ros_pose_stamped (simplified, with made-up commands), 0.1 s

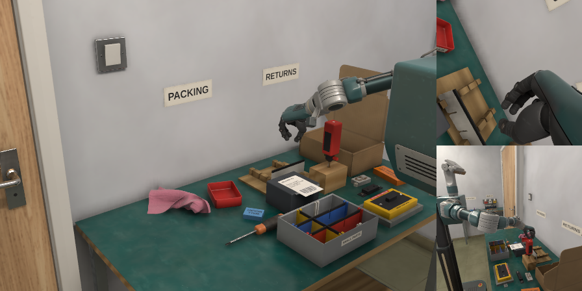R 650 -147 178, 29 -26 -92, 87 47 14, 13, tips 14 33 124, 21 61 125, 4 61 125, -10 40 66, -21 39 59. Base. Camera -396 777 721, 78 -49 -38, -53 -85 0
pose: {position: {x: 0.6505, y: -0.1475, z: 0.1778}, orientation: {x: 0.514, y: 0.835, z: -0.034, w: 0.195}}
gripper: {position: 0.0130}
thumb: {thumb_x: 0.0136, thumb_y: 0.0330, thumb_z: 0.1242}
index: {index_x: 0.0214, index_y: 0.0611, index_z: 0.1250}
middle: {middle_x: 0.0036, middle_y: 0.0610, middle_z: 0.1249}
ring: {ring_x: -0.0101, ring_y: 0.0401, ring_z: 0.0660}
little: {little_x: -0.0212, little_y: 0.0390, little_z: 0.0595}
base: {forward: 0.0000, left: 0.0000, turn_left: 0.000}

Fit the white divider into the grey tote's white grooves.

pose: {position: {x: 0.6578, y: -0.1501, z: 0.1587}, orientation: {x: 0.581, y: 0.788, z: -0.048, w: 0.195}}
gripper: {position: 0.0129}
thumb: {thumb_x: 0.0135, thumb_y: 0.0331, thumb_z: 0.1242}
index: {index_x: 0.0214, index_y: 0.0612, index_z: 0.1250}
middle: {middle_x: 0.0028, middle_y: 0.0617, middle_z: 0.1244}
ring: {ring_x: -0.0104, ring_y: 0.0400, ring_z: 0.0665}
little: {little_x: -0.0208, little_y: 0.0390, little_z: 0.0593}
